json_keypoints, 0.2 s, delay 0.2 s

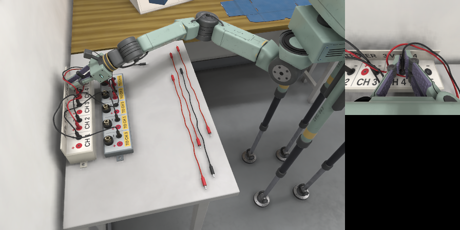R 1001 -40 96, 88 8 -47, 8 -100 0, 10. Base. Camera 728 667 772, -7 -61 -79, -99 12 0
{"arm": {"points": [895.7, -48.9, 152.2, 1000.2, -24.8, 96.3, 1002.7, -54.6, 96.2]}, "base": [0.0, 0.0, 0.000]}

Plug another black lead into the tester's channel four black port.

{"arm": {"points": [889.3, -48.9, 149.7, 993.7, -25.9, 93.4, 996.0, -53.2, 93.2]}, "base": [-0.1, 0.1, 0.001]}
